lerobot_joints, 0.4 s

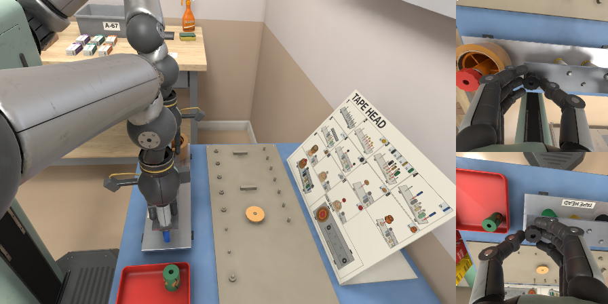R joints 119 38 -114 128 -71 13 78, 418 -164 99, 0 0 -100, -17 99 0, 24, tips 0 -20 144, 23 12 144, 0 22 147, -23 13 144. L joints 128 14 -124 122 -51 20 -76, 418 49 100, 0 -1 -100, 0 -100 1, 25, tips 0 21 145, 23 -15 146, 0 -22 147, -23 -17 146. Torso joints 712. Base. Camera 476 -539 583, 14 77 -63, 99 -12 7
{"right_j1.pos": 118.9, "right_j2.pos": 38.0, "right_j3.pos": -114.5, "right_j4.pos": 128.4, "right_j5.pos": -71.3, "right_j6.pos": 13.5, "right_j7.pos": 78.1, "right_grip.pos": 19, "right_thumb_x.pos": 0.0, "right_thumb_y.pos": -19.6, "right_thumb_z.pos": 144.2, "right_index_x.pos": 23.0, "right_index_y.pos": 12.4, "right_index_z.pos": 144.5, "right_middle_x.pos": 0.0, "right_middle_y.pos": 22.2, "right_middle_z.pos": 147.2, "right_ring_x.pos": -23.0, "right_ring_y.pos": 13.1, "right_ring_z.pos": 144.3, "left_j1.pos": 128.4, "left_j2.pos": 14.1, "left_j3.pos": -123.6, "left_j4.pos": 121.7, "left_j5.pos": -51.2, "left_j6.pos": 20.1, "left_j7.pos": -76.3, "left_grip.pos": 20, "left_thumb_x.pos": 0.0, "left_thumb_y.pos": 21.0, "left_thumb_z.pos": 145.1, "left_index_x.pos": 23.0, "left_index_y.pos": -14.8, "left_index_z.pos": 145.8, "left_middle_x.pos": 0.0, "left_middle_y.pos": -21.9, "left_middle_z.pos": 146.9, "left_ring_x.pos": -23.0, "left_ring_y.pos": -17.1, "left_ring_z.pos": 146.1, "t1.pos": 711.6, "forward.pos": 0.0, "left.pos": 0.0, "turn_left.pos": 0.0}

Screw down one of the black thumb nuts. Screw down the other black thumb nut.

{"right_j1.pos": 118.1, "right_j2.pos": 37.9, "right_j3.pos": -113.7, "right_j4.pos": 128.2, "right_j5.pos": -72.1, "right_j6.pos": 13.4, "right_j7.pos": 133.4, "right_grip.pos": 7, "right_thumb_x.pos": 0.0, "right_thumb_y.pos": -12.0, "right_thumb_z.pos": 142.1, "right_index_x.pos": 23.0, "right_index_y.pos": 13.9, "right_index_z.pos": 145.1, "right_middle_x.pos": 0.0, "right_middle_y.pos": 12.0, "right_middle_z.pos": 144.4, "right_ring_x.pos": -23.0, "right_ring_y.pos": 14.6, "right_ring_z.pos": 145.0, "left_j1.pos": 132.4, "left_j2.pos": 11.5, "left_j3.pos": -128.7, "left_j4.pos": 122.2, "left_j5.pos": -44.6, "left_j6.pos": 21.2, "left_j7.pos": -129.4, "left_grip.pos": 8, "left_thumb_x.pos": 0.0, "left_thumb_y.pos": 15.8, "left_thumb_z.pos": 144.1, "left_index_x.pos": 23.0, "left_index_y.pos": -14.4, "left_index_z.pos": 146.2, "left_middle_x.pos": 0.0, "left_middle_y.pos": -16.9, "left_middle_z.pos": 145.8, "left_ring_x.pos": -23.0, "left_ring_y.pos": -17.6, "left_ring_z.pos": 146.1, "t1.pos": 711.7, "forward.pos": -0.1, "left.pos": 0.2, "turn_left.pos": 0.0}
